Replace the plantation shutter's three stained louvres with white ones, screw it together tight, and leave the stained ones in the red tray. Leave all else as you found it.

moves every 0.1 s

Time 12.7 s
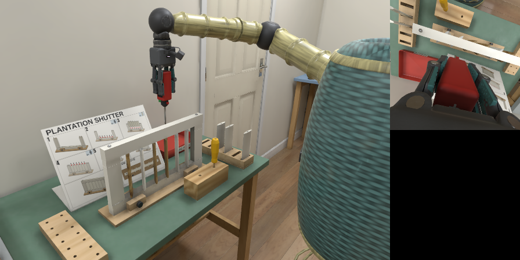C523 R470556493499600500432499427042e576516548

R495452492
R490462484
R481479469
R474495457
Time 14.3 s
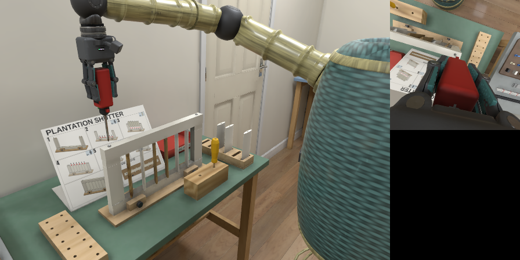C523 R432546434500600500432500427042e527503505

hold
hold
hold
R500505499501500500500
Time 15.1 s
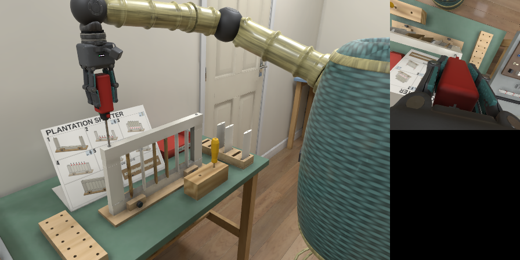C523 R432550434500600501431501427042e527504505

R501507499
R500507499
hold
hold
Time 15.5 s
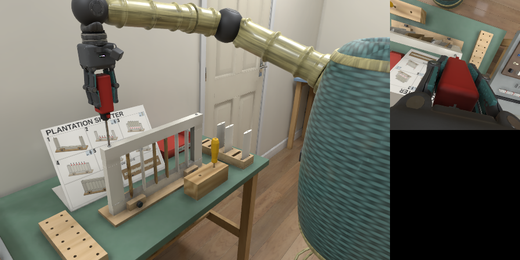C523 R432550434500600502431501428042e527505506

hold
hold
hold
R499507500
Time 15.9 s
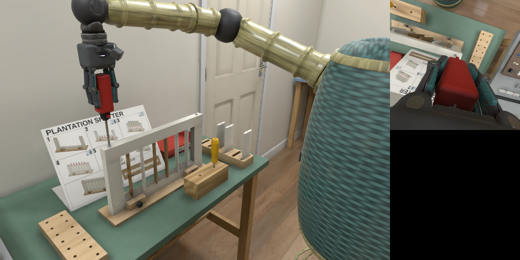C523 R432550434500600502431501428042e527505506

hold
hold
R500507499
hold
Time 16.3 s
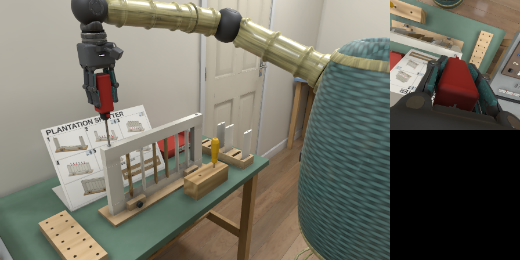C523 R432550434500600502431501428042e527505506

hold
hold
hold
hold
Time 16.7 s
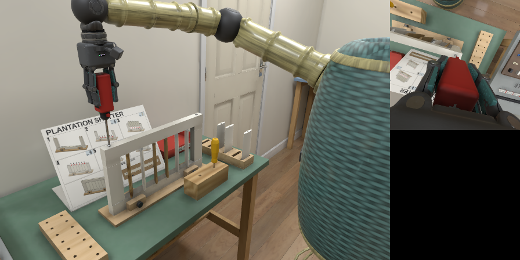C523 R432550434500600502431501428042e527505506

hold
R500508500
hold
R499508500
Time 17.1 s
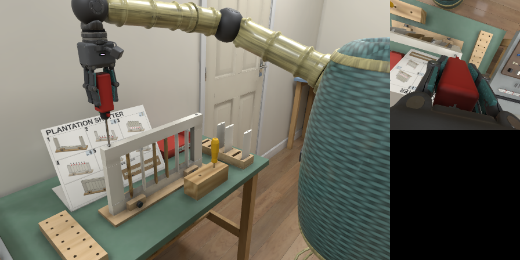C523 R432549434499600501431501428042e527505506

R499508499
hold
hold
hold
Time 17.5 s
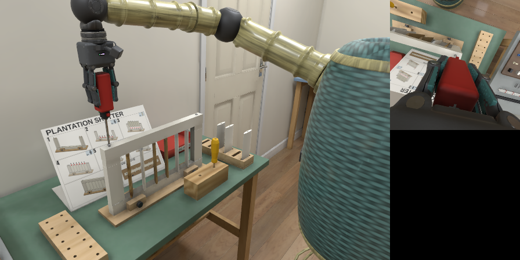C523 R432549434500600502431501428042e527505505

R500508500
hold
hold
hold
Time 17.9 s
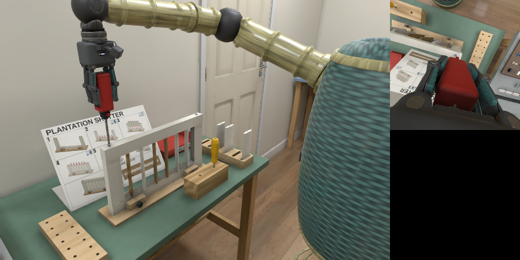C523 R432549434500600501431501428042e527505506

hold
hold
hold
hold
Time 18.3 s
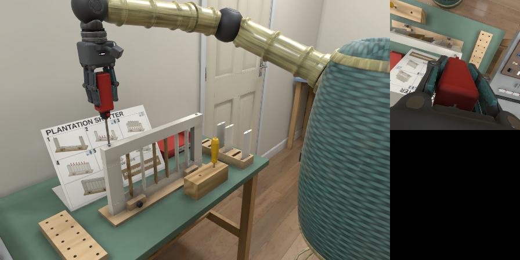C523 R432549434500600501431501428042e527505506

R499507499
hold
hold
R500507500
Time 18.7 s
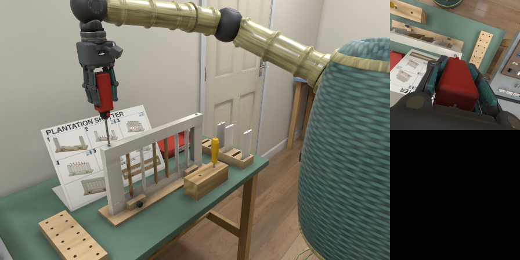C523 R432549433500600502431501428042e526505505

hold
hold
hold
hold
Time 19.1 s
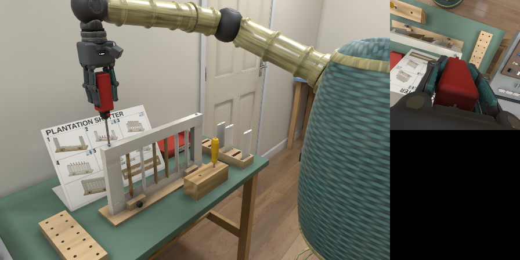C523 R432549434500600501431501428042e527505506

hold
R499494500
R500483501500500499500
R508478508
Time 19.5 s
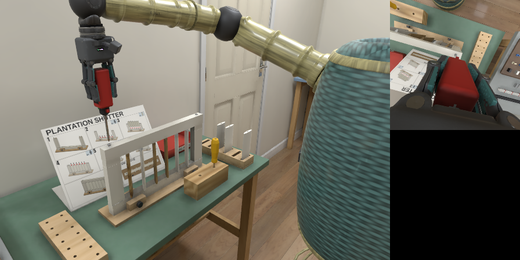C523 R432545434501600501431502427042e527503505

R517482517500501500500
R526490529
R532497536
R535499538
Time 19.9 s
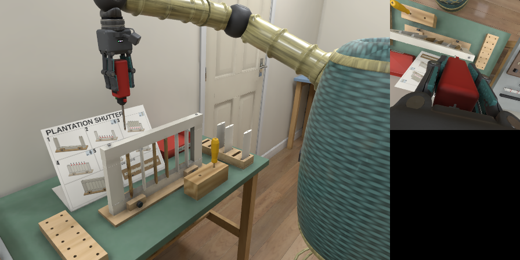C523 R444542447500600501430501428042e537501516

R535498538
R535498537
R535499538
R535499539e538508531
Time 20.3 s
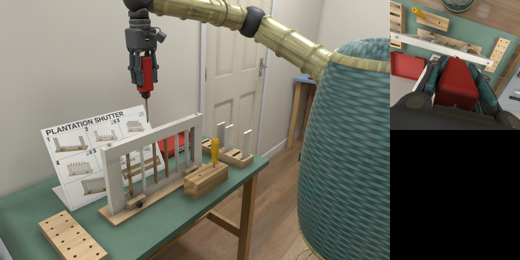C523 R460542464500600501430501428042e554502531

R535499538
R535499538
R535498538
R535499538
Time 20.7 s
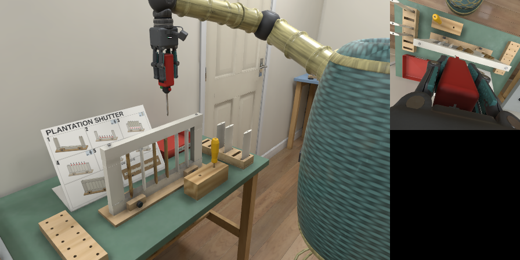C523 R475542480500600501431501428042e572505543

R535499538
R535499538
R535499537e542512518
R534502537e541515517
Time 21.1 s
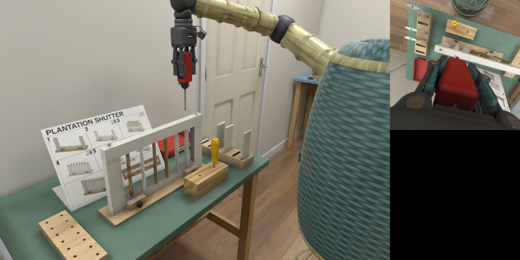C523 R491542497500600501431501428042e591510551

R531507534
R523509525
R515509516
R507505507
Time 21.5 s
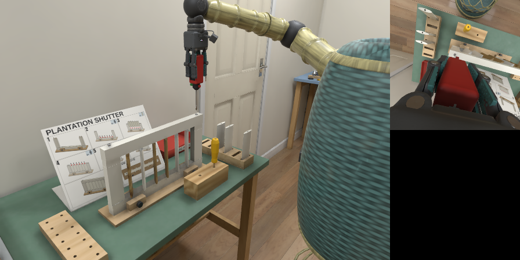C523 R500546507501600501430501428042e605515556

hold
hold
hold
R499504499500499500500
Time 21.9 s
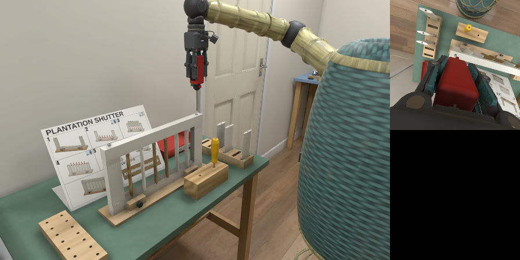C523 R500547507501600501431501428042e605515556

R499509499
R499510500
R499507500
R500505499
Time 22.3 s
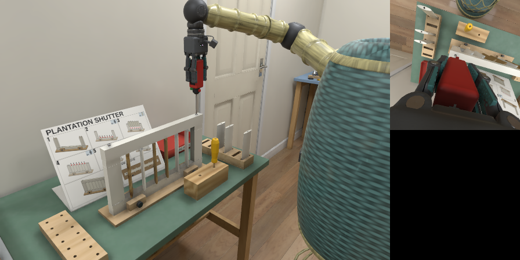C523 R500550507501600501431501428042e606516557

R500507499
hold
hold
hold
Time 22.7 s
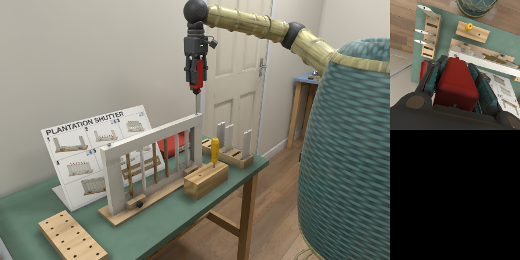C523 R500551507501600502431502428042e605516557

hold
hold
hold
R500506500
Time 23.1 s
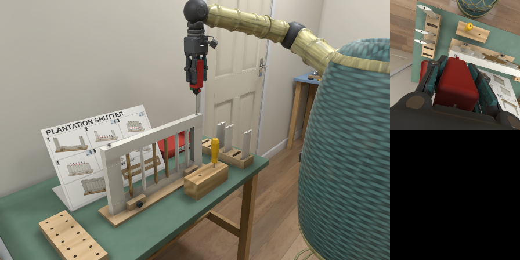C523 R500550507501600502431502428042e605516557

hold
hold
hold
hold
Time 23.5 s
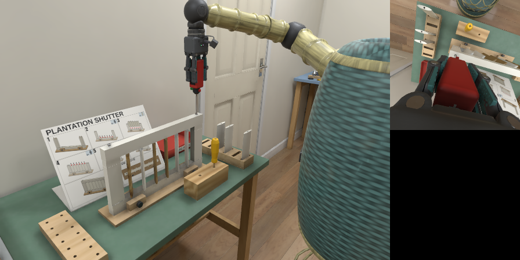C523 R500550507500600502431502428042e606516557

hold
R500506500
hold
hold
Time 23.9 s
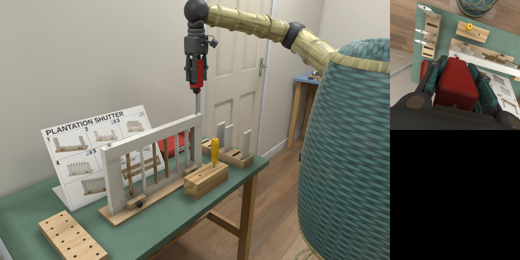C523 R500550507500600502431502428042e606516557

hold
hold
hold
R499507500
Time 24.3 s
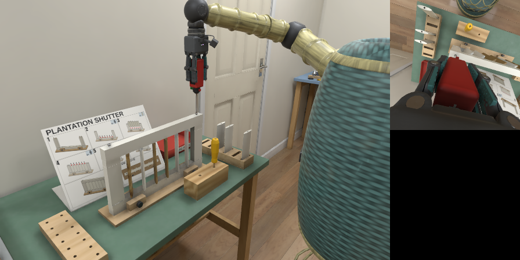C523 R500550507500600502431502428042e606516557

hold
hold
R500507500
hold
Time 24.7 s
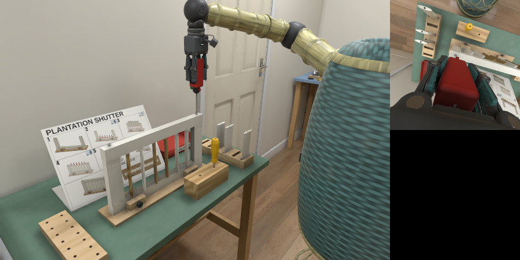C523 R500549507500600502431502428042e605516556

hold
hold
hold
hold
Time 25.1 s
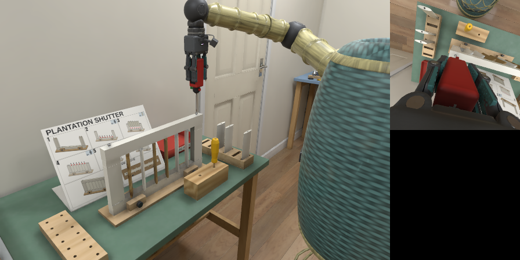C523 R500549507500600502431501428042e606516556

hold
hold
R499507500
hold
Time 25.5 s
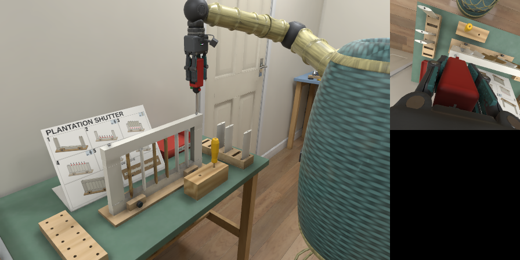C523 R500549507501600502431502428042e605516556

hold
R500507500
hold
hold
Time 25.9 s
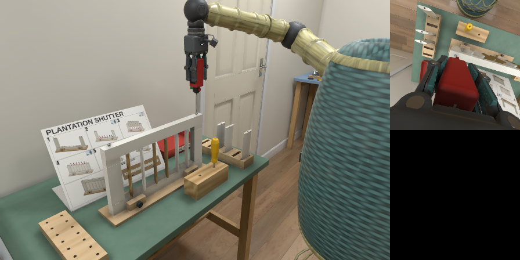C523 R500549507500600502431501428042e605516556

hold
hold
hold
hold
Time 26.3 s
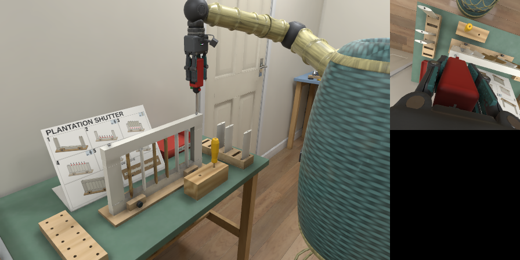C523 R500549507500600502431502428042e605516556

R499493500
R499481498e499486496
R498478485e495476492
R497484469e488477490
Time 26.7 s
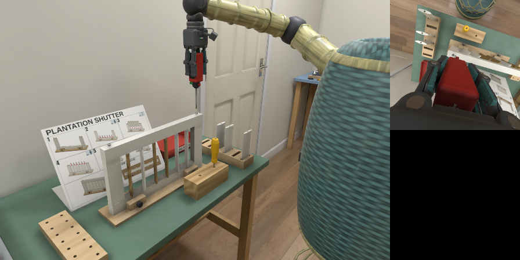C523 R499543503501600501431501427042e604511555

R494492456
R492500451
R490514455
R489528462
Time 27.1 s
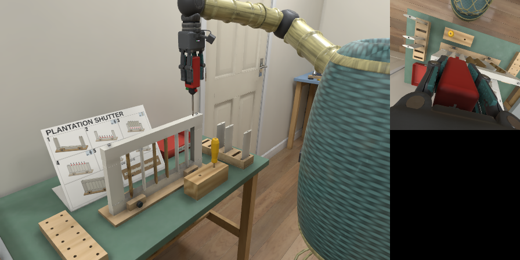C523 R495547483501600502431502427042e594504550

R489541474
R491549485e483520502
R496551494e490525506
R499549499
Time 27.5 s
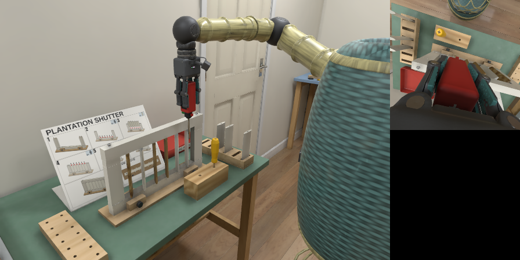C523 R492568477502600501431502427042e586511550

R499537501
R498525502
R495511504
R494503506
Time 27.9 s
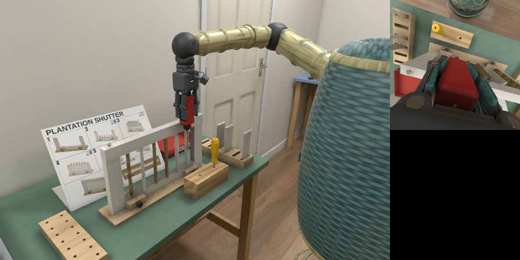C523 R491577479501600501431501427042e585517552

R493500507
R493499506
R495499504
hold
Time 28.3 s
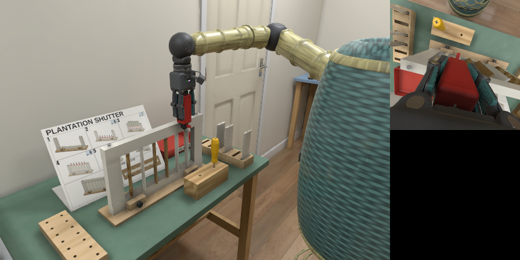C523 R488577481501600501431501428042e584517552

hold
hold
hold
R509499491
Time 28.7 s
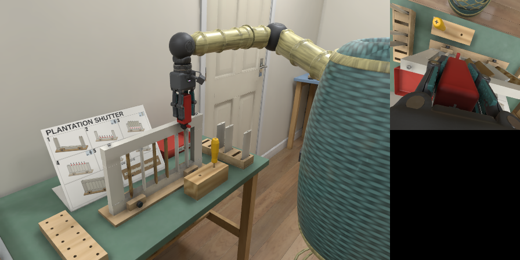C523 R489577481501600501431501428042e584517552

R519500481
R527505473500501500500e503501501
R530512470
R523524475
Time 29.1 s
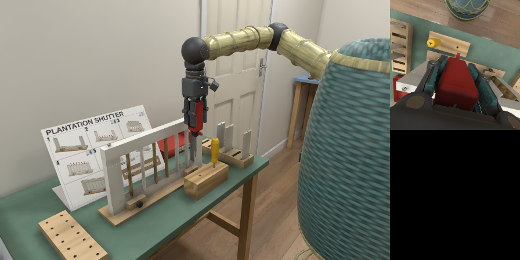C523 R500582469501600501431501428042e586517552

R515532483
R508531491
R502521497
R501510499
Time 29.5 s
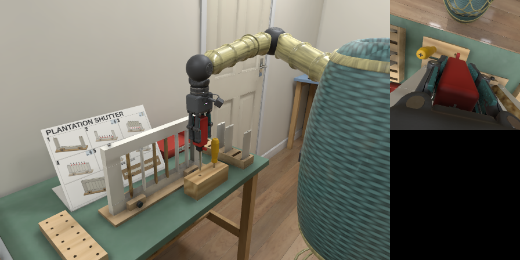C523 R503594466502600501431501428042e584522553

R500502499
hold
R500499500
hold
hold
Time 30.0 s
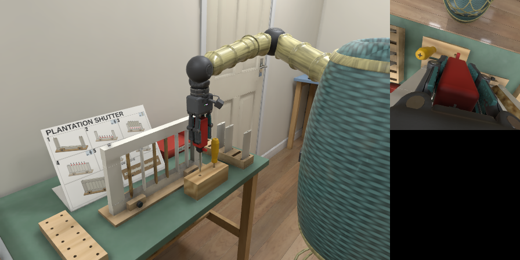C523 R503594466501600501431501428042e584522553

R500505500
R500512501e499510502
R500514501
R500513500
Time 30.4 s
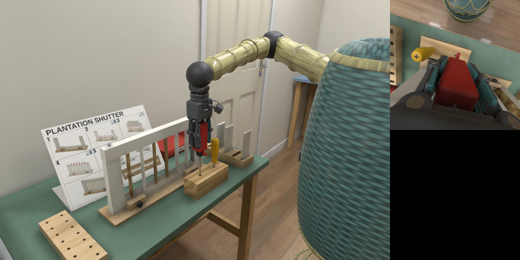C523 R503599467501600500431501428042e583525553

R500517499
R500523499
R500526500
R500523500
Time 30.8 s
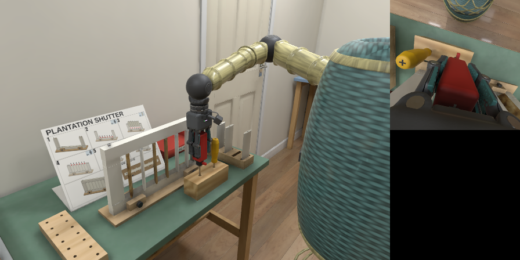C523 R503609467502600500431501428042e581529554

R500516500
R500510500501500500500
R500504500
hold
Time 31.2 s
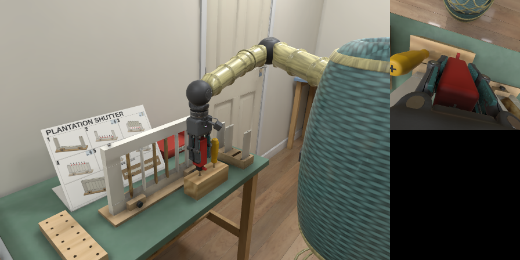C523 R503613466501600500430501428042e581532554

hold
R500501500501500500524
hold
hold
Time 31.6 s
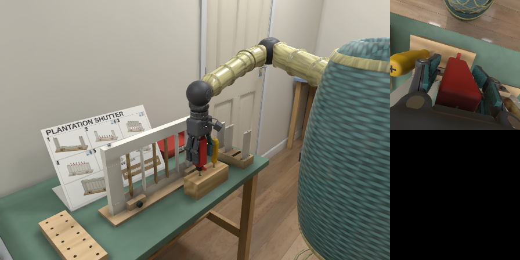C523 R503614467501600501430502428066e580532554

hold
hold
hold
R500484499e502497500
R500468499
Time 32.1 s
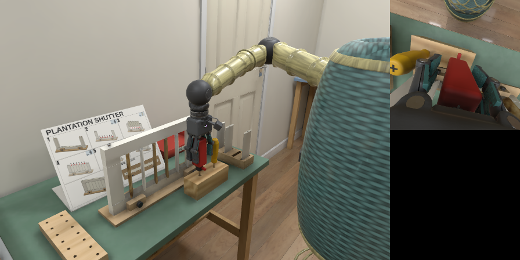C523 R503611467502600501430502428066e581531554

R500455500
R500450500500501500500
R499451499500504500500
R499459499500508500500e505482497
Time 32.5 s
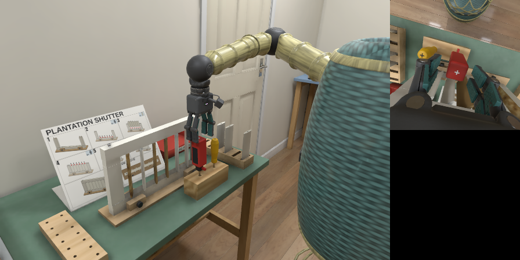C523 R503591467501600501429501430066e584520553

R499469500500513500500
R499479500500517499497
R497484500500518500497
R495488500500517500500
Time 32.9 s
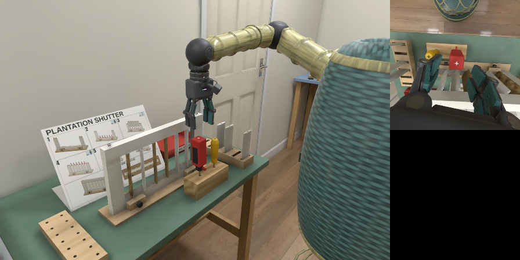C523 R502580467501600501414501448063e586515551

R491492501500517500500
R487495501500517500500
R483498501500517500500
R481500501500519500500
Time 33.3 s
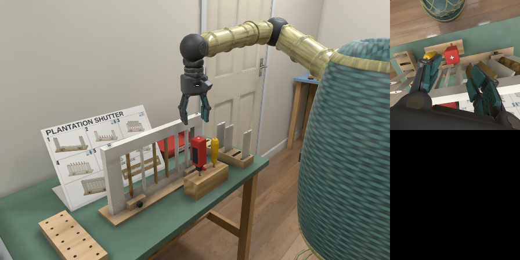C523 R497578467501600500404501472063e583511549

R480501501500519501500
R480501502500519501497e488500495
R481501502501519500500
R481501502501519500500
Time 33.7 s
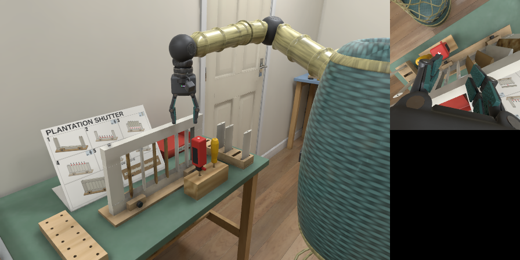C523 R488578468501600500400501502060e577510547

R480501501500518501500
R480501502500519501500
R480501502500519501500
R480501502500519501500
